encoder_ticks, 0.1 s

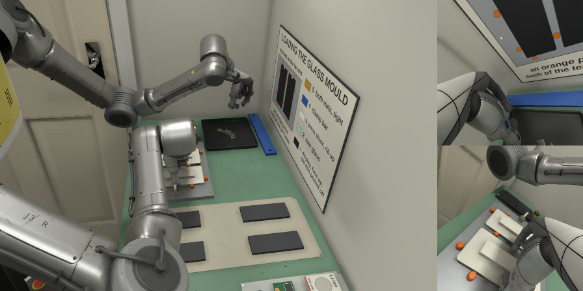R joints 53 28 -74 116 54 -57 5, 456 103 12, 0 1 -100, 1 100 1, 24, tips 15 23 122, 17 79 123, 7 47 78, -11 43 70. L joints 31 19 -9 99 -3 -101 47, 685 338 86, 0 -1 -100, -82 -57 0, 5, tips 17 -35 122, 19 -66 124, 7 -46 80, -11 -43 71. Torso joints 720. Base. Camera 457 -594 611, 14 80 -58, 99 -15 2
2651,2369,1209,3373,2666,1403,2110,24,15,23,122,17,79,123,7,47,78,-11,43,70,2404,2267,1941,3173,2017,903,2584,5,17,-35,122,19,-66,124,7,-46,80,-11,-43,71,720,0,0,2048

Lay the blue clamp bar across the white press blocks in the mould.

2656,2372,1213,3381,2670,1398,2115,25,15,23,122,17,79,123,7,47,79,-11,44,71,2404,2267,1941,3173,2017,903,2584,5,17,-35,122,19,-66,124,7,-47,80,-11,-43,70,720,0,0,2048
